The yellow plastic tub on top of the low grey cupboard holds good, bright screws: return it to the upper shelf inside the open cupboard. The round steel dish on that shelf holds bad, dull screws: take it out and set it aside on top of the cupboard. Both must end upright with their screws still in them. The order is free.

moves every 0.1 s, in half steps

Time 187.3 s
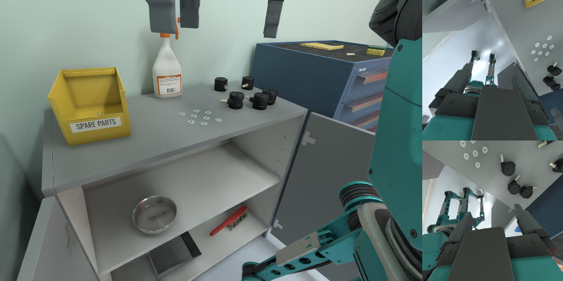C532 R537513402500600500519500598094e610458409 L488507332500600500519500598094e492470260

R500500500500500500460
R491510506501498506460 L503494490
R478528513502496514460 L506486475
R464546521503496522460 L512478457e504470455
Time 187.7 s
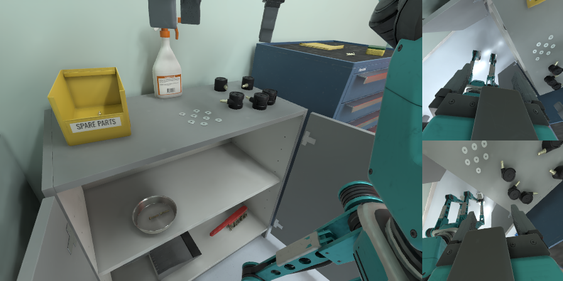C532 R533518405493600501518500598075e610460410 L489505328500600500519500598094e492469258

R451556526506496529460 L518470443500502500500e506464442
R441558526508498533500 L518466439e503474442
R432558524506500535500 L516470442e509470444
R422556521506502535500 L512476454e513470452
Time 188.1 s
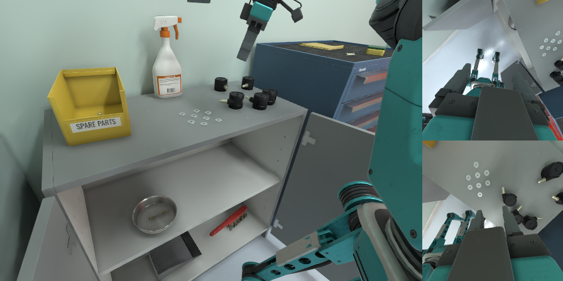C532 R520531410469595505517500599040e610467415 L493499315500600500520500598094e493462245

R414552515506506535500 L510482467e508482469
R407544508506512532500 L504490481
R401534498507516528500
R410522493506516522500
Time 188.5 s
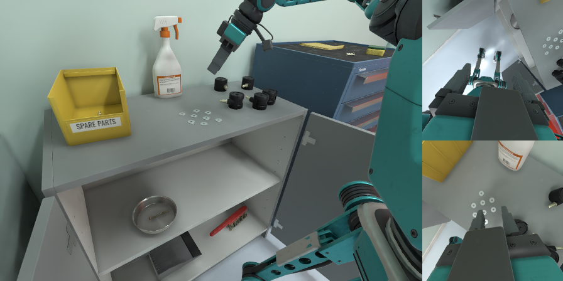C532 R499540411450585513525500597040e599480423 L494497312500600500520500598094e494459240

R430510493505518516500 L500500500
R443502492503518512500e439662512
R444502491503518510500e426628495
R429500482504522511500e402606481
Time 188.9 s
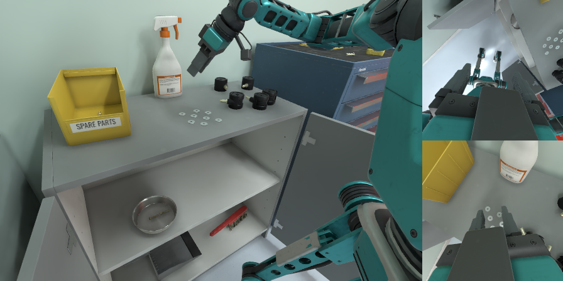C532 R486541409445580523538500592040e584512426 L494497312500600500520500598094e494459240

R416496472506528512500e376596465
R412490467506532509500e366574452
R416486465506534509500
R420484463507534508500
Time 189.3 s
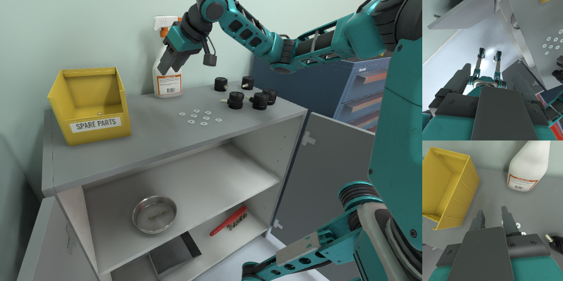C532 R467538401447575539560500580040e556528417 L494497312500600500520500598094e494459240

R425486464505534506500
R429486464504534505500
R431486466502534504500
R432490467503534502500
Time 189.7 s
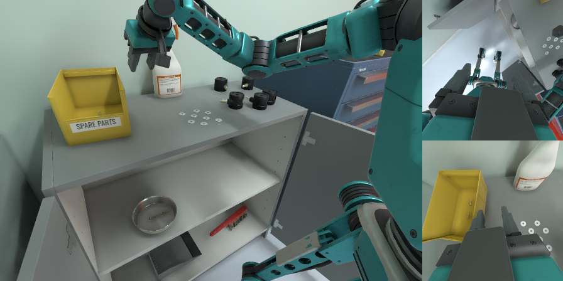C532 R451535394458572554579500562040e532528401 L494497312500600500520500598094e494459240

R436498472503532502500
R445508484503526502500
R458518496502518501500
R479516502
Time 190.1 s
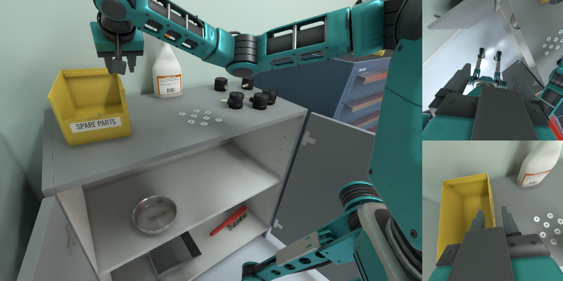C532 R440537391468571563589499546040e520524387 L494497312500600500520500598094e494459240

R493508502
hold
R500502500500500500500
hold
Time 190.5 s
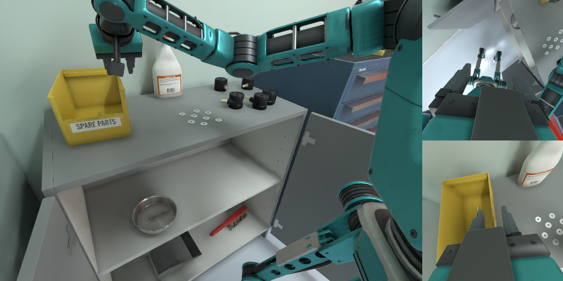C532 R440537391467571563588500547040e519525387 L494497312500600500520500598094e494459240

R500502500
R496518505500502500500
R490538510499504502500
R486550512
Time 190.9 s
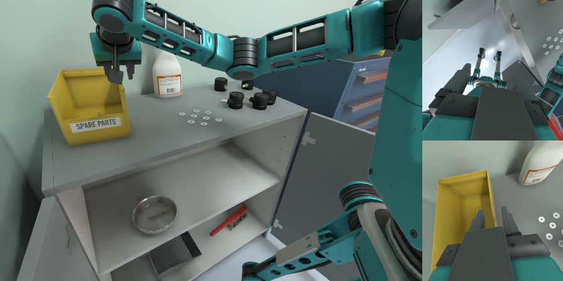C532 R438543392468571563589500545040e520526386 L494497312500600500520500598094e494459240

R488552513500502500500e506512499
R493542510
R497526508
R498514503
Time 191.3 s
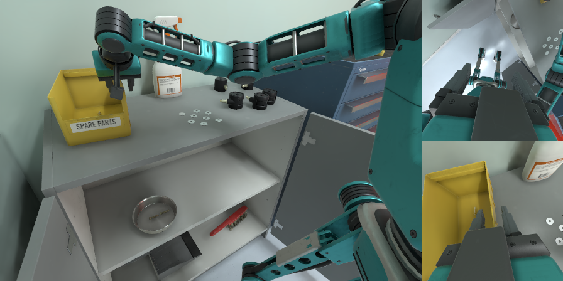C532 R437551394469571563590500544040e521528386 L494497312500600500520500598094e494459240

hold
R500500500
R500500500500500500460
hold
hold
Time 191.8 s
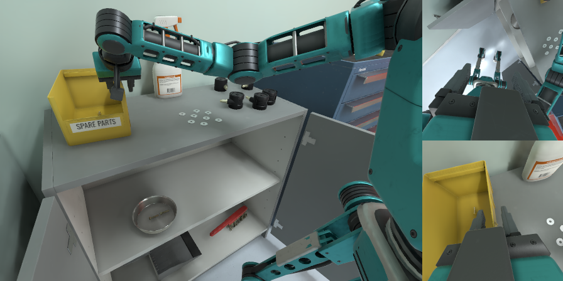C532 R437551394469571563590500544034e521529386 L494497312500600500520500598094e494459240

hold
hold
hold
hold
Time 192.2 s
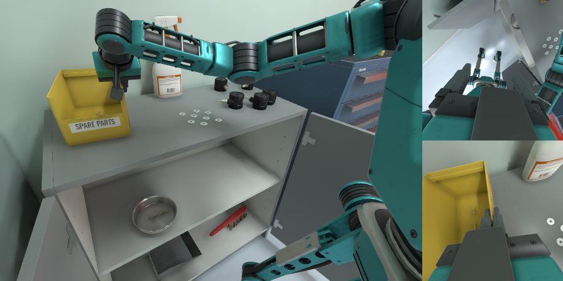C532 R436551394468571563590501544008e521529386 L494497312500600500520500598094e494459240

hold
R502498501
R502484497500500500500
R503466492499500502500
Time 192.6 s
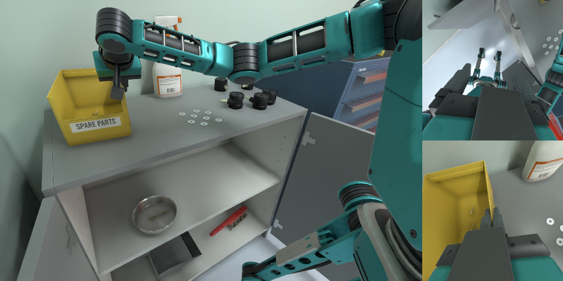C532 R437550394469571563590500544007e521528386 L493497312500600500520500598094e494459240

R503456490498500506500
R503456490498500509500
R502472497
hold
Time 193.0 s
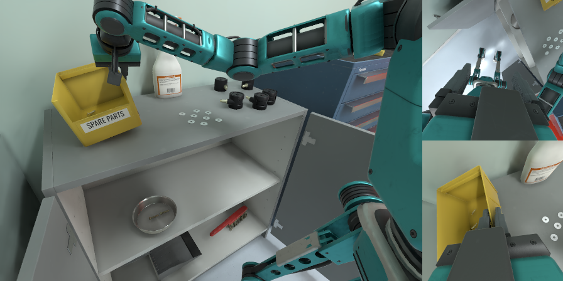C532 R437542392466571562590504544015e520526386 L494497312500600500520500598094e494459240

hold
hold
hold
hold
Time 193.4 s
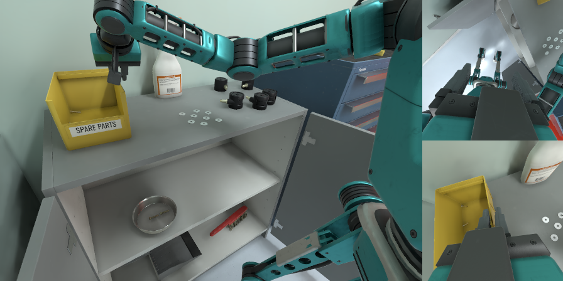C532 R437542392466570562590504544015e520526386 L494497312500600500520500598094e494459240

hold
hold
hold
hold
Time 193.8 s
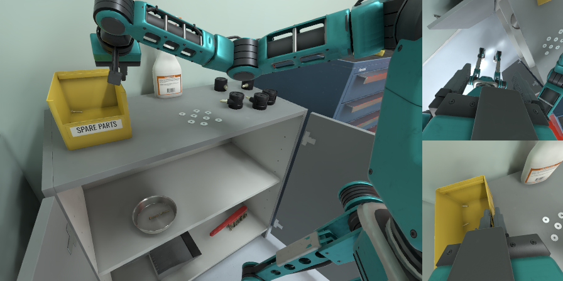C532 R437542392466570562590504544006e520526386 L494497312500600500520500598094e494459240

hold
R500500500500500500537
hold
hold
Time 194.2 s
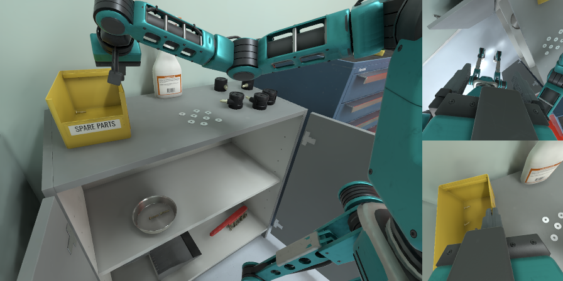C532 R437542392466570562590504544006e520526386 L494497312500600500520500598094e494459240

hold
hold
hold
hold
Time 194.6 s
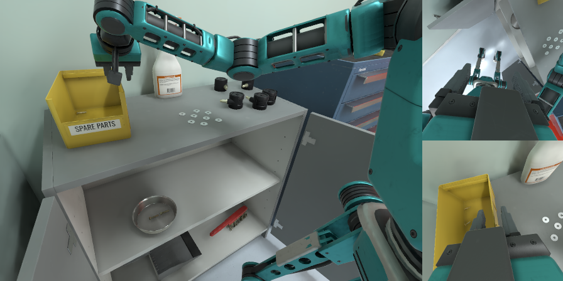C532 R437542392466570562590504544040e520526386 L494497312500600500520500598094e494459240

hold
hold
R503496492501498498500
R507488480501496496500
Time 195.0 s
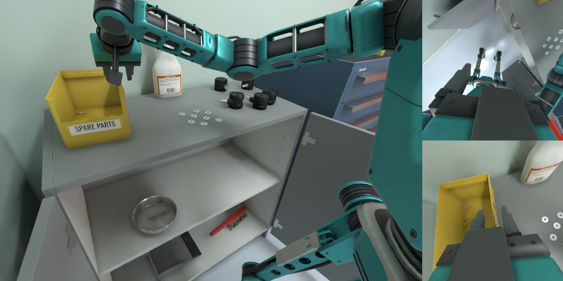C532 R438542392466570562589503545040e520526386 L494497312500600500520500598094e494459240

R507494478501496496500
R502510487502496497500
R499530502
R494542511
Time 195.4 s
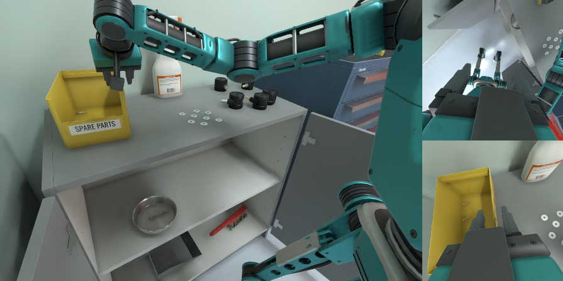C532 R438545389466571562588501547040e520528386 L494497312500600500520500598094e494459240

R493540512
R496532509
R498518506
R499506502
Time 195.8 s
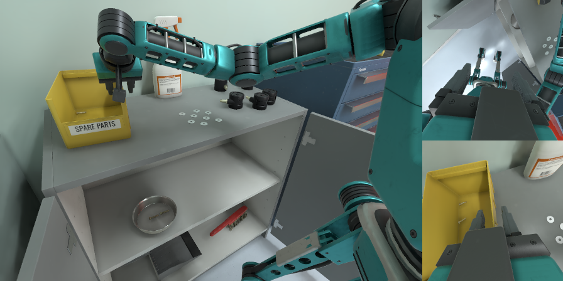C532 R437551391466571562588501547040e521530385 L494497312500600500520500598094e494459240

hold
R500500500500500500460
R500500500
hold
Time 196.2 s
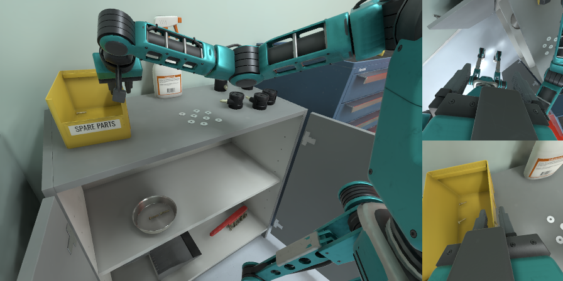C532 R437551391466571562588501547024e521530385 L494497312500600500520500598094e494459240

hold
hold
hold
hold
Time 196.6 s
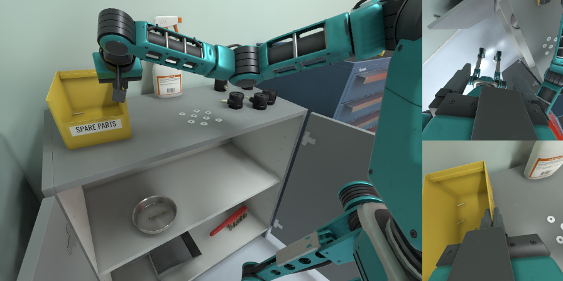C532 R437551391466571562588501547007e521530385 L494497312500600500520500598094e494459240

hold
R501496498
R501480496500500500500
R503464492499498502500e495484506
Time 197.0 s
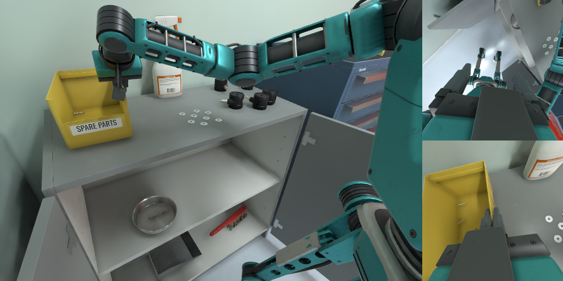C532 R438549391466571562588500547007e521530385 L493497312500600500520500598094e494459240

R502456491498500506500e497480510
R503460492497500508500e498486509
R502476494
R501490498
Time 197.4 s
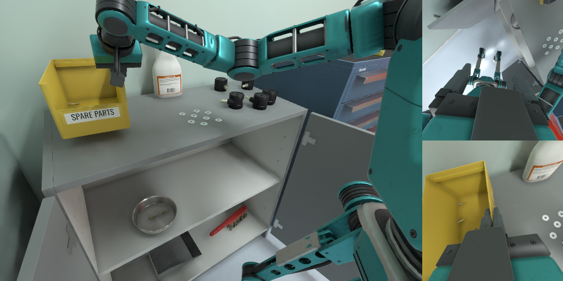C532 R438542389464571561588503548007e521527387 L494497312500600500520500598094e494459240

hold
hold
R511484486500488503500
R523468472500474503500
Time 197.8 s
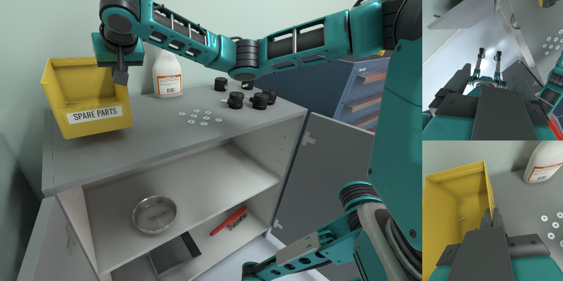C532 R439541388462571559586503551007e521527388 L493497312500600500520500598094e494459240

R531462466500468503500
R533462462500466503500
R534464461502464501500
R536464459502464501500
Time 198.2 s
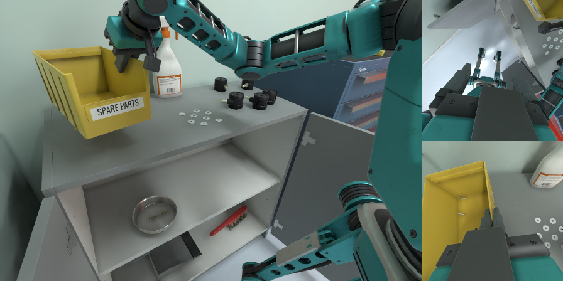C532 R447532379445570546567503575007e527528395 L494497312500600500520500598094e494459240

R536468459499464502500
R534470461499464502500
R534472461500464503500
R536476459500462503500
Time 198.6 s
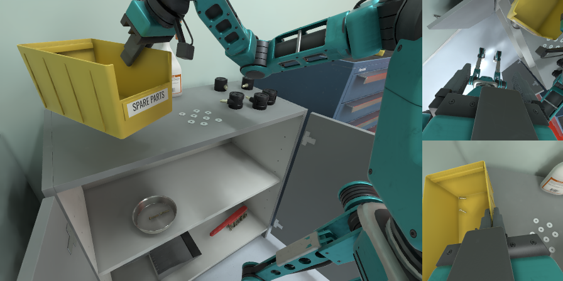C532 R455526370434570529543503590007e531528400 L494497312500600500520500598094e494459240

R536480462499464502500
R538486463499464502500e523498522
R538490463500464503500e526500522
R539494464499464502500e529502522
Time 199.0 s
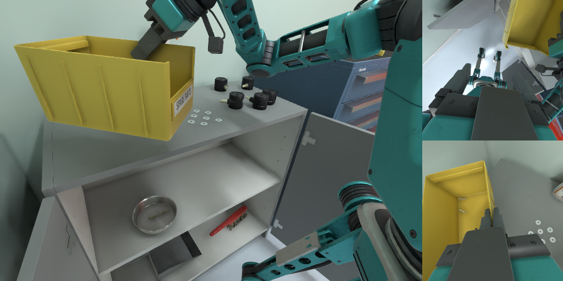C532 R462524363429569512519503598007e536529405 L494497312500600500520500598094e494459240

R539502464499464502500
R541510466499464502500
R542522467500464500500
R541530468500464500500
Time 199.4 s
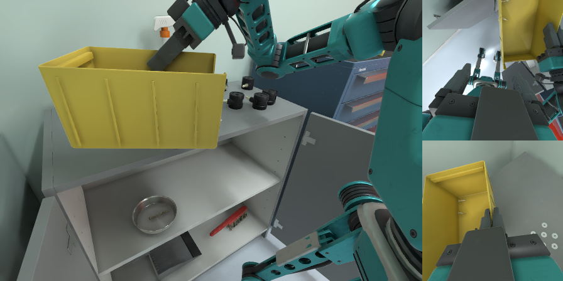C532 R471526355428569491490502599007e545531410 L494497312500600500520500598094e494459240

R543542470499464502500
R546554469497466500500
R548572469497468500500
R547584470500470500500
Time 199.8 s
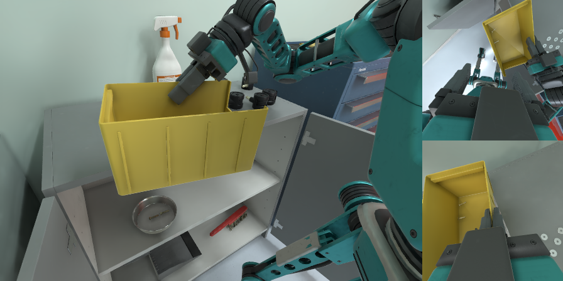C532 R483542347434569471461502592007e559535414 L494497312500600500520500598094e494459240

R546592475500476500500
R540596480498486499500
R538600486498496499500
R536600492498506499500
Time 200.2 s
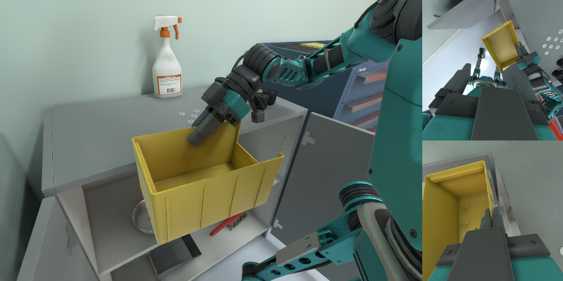C532 R491564343436569466454501589007e575539415 L494497312500600500520500598094e494459240

R536600499496516499500
R536600505496522499500
R538596513498528499500
R537592520498534499500
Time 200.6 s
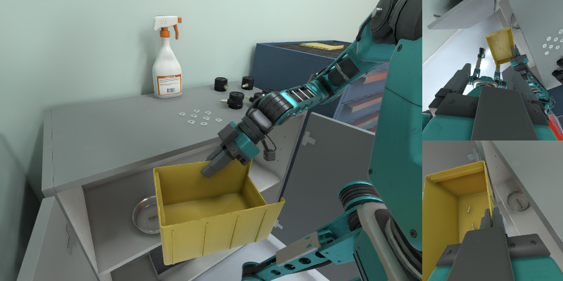C532 R499586345430568479473502596007e589547409 L494497312500600500520500598094e494459240

R536584529498536499500
R536574535498536499500
R536566542498536499500
R536560545498536499500
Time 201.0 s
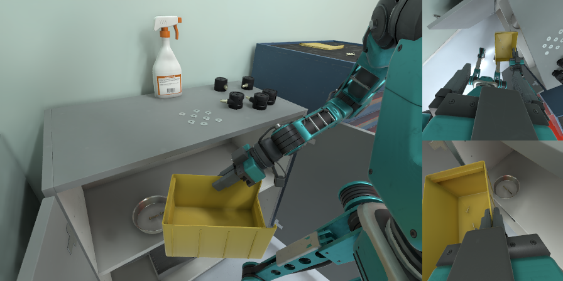C532 R506601352427568496497502600007e605554398 L494497312500600500520500598094e494459240

R537554550498536499500
R537550558499536502500e545502466
R535546564499536502500e537498470
R531542568497536500500e533500470
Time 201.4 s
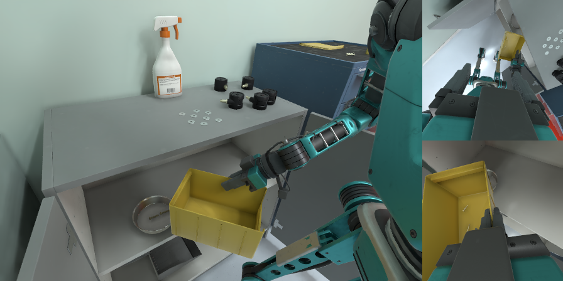C532 R515614367429568519529503596007e616555390 L494497312500600500520500598094e494459240

R528538576497536500500
R528534583500536500500
R524528591500536500500
R521526596497536500500e502500497
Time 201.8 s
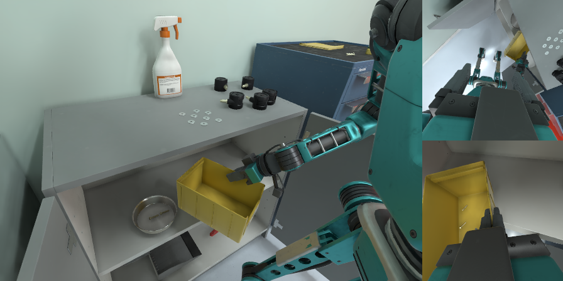C532 R520621384436568536551502586007e620555384 L494497312500600500520500598094e494459240

R516524602499536502500e493502502
R513522610499536502500
R513522610499534502500
R511524606499532502500
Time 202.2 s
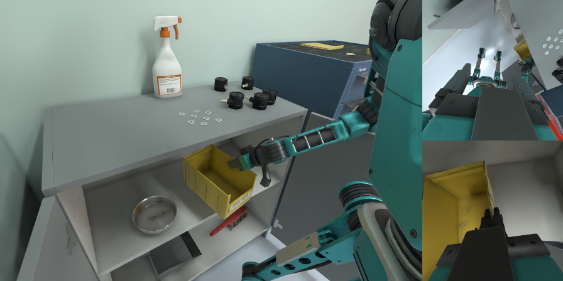C532 R524627410450568554575503566007e618557384 L494497312500600500520500598094e494459240

R505530596500528503500e470514507
R504536585500524503500
R504536558499516502500
R502532531499508502500
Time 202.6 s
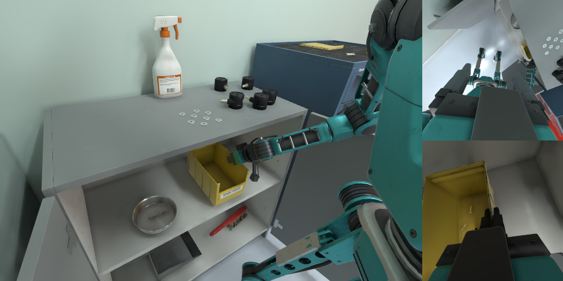C532 R525634426459568561584503554007e611560385 L494497312500600500520500598094e494459240

R499526514
R499520504500502503500
R500510500
hold
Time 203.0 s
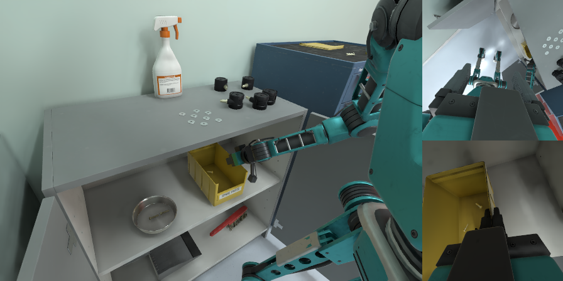C532 R524638428460569561585503552007e608562384 L494497312500600500520500598094e494459240

R502506497503500502500
R502506497
hold
R501506498503500502533
